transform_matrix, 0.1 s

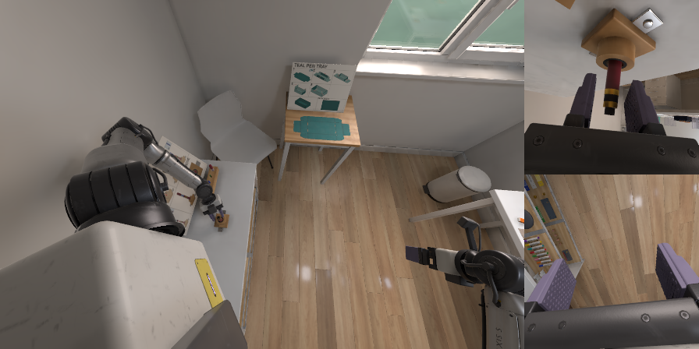R 606 -191 398, 9 15 -98, 78 -63 -2, 94. L 88 321 80, -5 -57 -82, 100 -8 0, 36. Base. Head 60 65. Camera 190 52 955, 21 36 -91, 87 -50 0
right matrix: 0.623 0.777 0.093 0.606 0.763 -0.629 0.147 -0.191 0.173 -0.021 -0.985 0.398; gripper: 0.094
left matrix: 0.068 0.996 -0.050 0.088 0.817 -0.084 -0.570 0.321 -0.572 -0.002 -0.820 0.080; gripper: 0.036
base: 0.000 0.000 0.000
head: 1.046 1.136

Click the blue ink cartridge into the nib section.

right matrix: 0.623 0.777 0.093 0.606 0.763 -0.629 0.147 -0.191 0.173 -0.021 -0.985 0.397
left matrix: 0.067 0.997 -0.049 0.089 0.817 -0.083 -0.570 0.321 -0.572 -0.002 -0.820 0.080; gripper: 0.038
